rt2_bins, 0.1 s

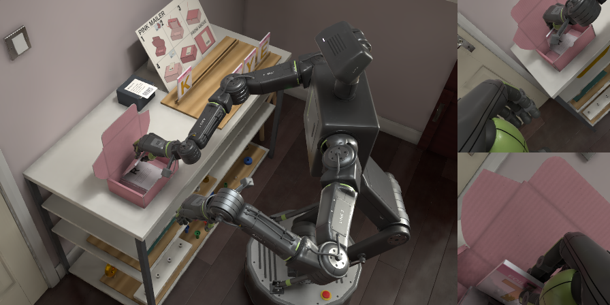R 676 -10 882, 49 -25 -83, 77 -32 55, 6, tips 15 31 125, 22 51 126, 4 53 124, -13 51 122, -27 50 109. L 441 377 1060, 0 0 -100, -76 65 0, 39, tips 15 -20 124, 21 -74 125, 4 -74 126, -12 -75 122, -27 -77 109. Base. Camera 393 1152 2221, -2 -67 -75, -100 -1 4

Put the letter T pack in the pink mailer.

0 126 129 124 133 135 126 242 128 125 128 128 130 128 128 130 128 128 130 129 128 130 128 128 128 128 128 128 128 150 128 128 128 128 128 128 128 128 128 128 128 128 128 128 128 128 128 128
